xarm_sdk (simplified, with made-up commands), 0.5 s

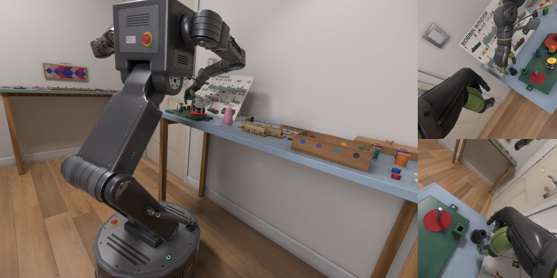R 493 148 857, 0 0 -100, 25 97 0, 36, tips 15 12 124, 15 82 126, 6 44 74, -10 40 66, -21 39 60. L 445 303 1014, 1 0 -100, -77 64 -1, 9, tips 15 -30 125, 15 -64 126, 6 -43 74, -10 -40 66, -22 -39 59. Base. Camera -595 -603 1005, 85 45 -28, 49 -87 9
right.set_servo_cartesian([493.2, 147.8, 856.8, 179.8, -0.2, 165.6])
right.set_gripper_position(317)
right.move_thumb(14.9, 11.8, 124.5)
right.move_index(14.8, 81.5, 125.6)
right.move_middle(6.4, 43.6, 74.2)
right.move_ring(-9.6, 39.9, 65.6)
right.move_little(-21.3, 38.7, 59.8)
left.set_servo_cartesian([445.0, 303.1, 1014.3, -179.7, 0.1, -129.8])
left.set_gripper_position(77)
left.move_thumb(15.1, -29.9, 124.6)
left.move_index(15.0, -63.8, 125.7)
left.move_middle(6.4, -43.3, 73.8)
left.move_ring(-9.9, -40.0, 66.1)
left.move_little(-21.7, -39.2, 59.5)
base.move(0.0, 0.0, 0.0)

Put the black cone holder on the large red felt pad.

right.set_servo_cartesian([492.8, 147.9, 838.3, 179.8, -0.1, 165.6])
right.set_gripper_position(243)
right.move_thumb(14.8, 17.9, 124.5)
right.move_index(14.8, 76.0, 125.6)
right.move_middle(6.4, 43.7, 74.7)
right.move_ring(-9.5, 39.9, 66.6)
right.move_little(-21.3, 39.7, 59.8)
left.set_servo_cartesian([445.0, 303.2, 1014.4, -179.7, 0.1, -129.8])
left.set_gripper_position(76)
left.move_thumb(15.2, -29.7, 124.6)
left.move_index(15.7, -63.6, 125.4)
left.move_middle(6.3, -43.4, 74.0)
left.move_ring(-9.9, -40.1, 66.0)
left.move_little(-21.4, -39.1, 59.8)
base.move(-0.1, -0.1, 0.0)
